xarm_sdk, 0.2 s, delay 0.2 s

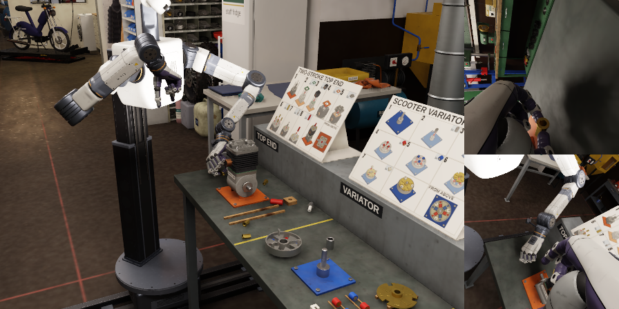R 374 -314 393, 0 0 -100, -10 100 0, 47, tips 15 5 125, 15 89 126, 6 44 74, -10 40 66, -21 39 60. L 440 -64 26, 60 -22 -76, 35 94 1, 4, tips 17 -31 107, 19 -56 108, 6 -44 67, -10 -41 59, -21 -40 54. Base. Camera 1370 -1501 787, -49 79 -36, 85 52 -1
right.set_servo_cartesian([374.0, -314.1, 392.6, 180.0, 0.1, -174.4])
right.set_gripper_position(412)
right.move_thumb(14.9, 4.9, 124.5)
right.move_index(14.8, 89.0, 125.6)
right.move_middle(6.2, 43.8, 73.9)
right.move_ring(-9.8, 40.4, 66.2)
right.move_little(-21.4, 39.0, 59.7)
left.set_servo_cartesian([439.9, -63.9, 25.7, 179.5, 40.1, 158.9])
left.set_gripper_position(31)
left.move_thumb(17.0, -31.2, 106.7)
left.move_index(19.1, -55.6, 108.0)
left.move_middle(6.4, -44.0, 66.5)
left.move_ring(-9.7, -41.5, 59.4)
left.move_little(-21.3, -40.1, 53.7)
base.move(0.0, 0.0, 0.0)

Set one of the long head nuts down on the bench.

right.set_servo_cartesian([374.0, -313.9, 392.7, 180.0, 0.1, -174.4])
right.set_gripper_position(411)
right.move_thumb(14.9, 4.5, 124.5)
right.move_middle(6.0, 43.2, 74.3)
right.move_ring(-10.0, 40.4, 65.7)
right.move_little(-21.1, 39.0, 60.0)
left.set_servo_cartesian([424.5, -71.2, 0.9, 180.0, 39.8, 156.3])
left.set_gripper_position(8)
left.move_thumb(16.9, -32.1, 106.0)
left.move_index(19.7, -52.1, 106.2)
left.move_middle(6.4, -43.9, 68.1)
left.move_ring(-9.8, -41.3, 59.7)
left.move_little(-21.6, -39.9, 54.7)
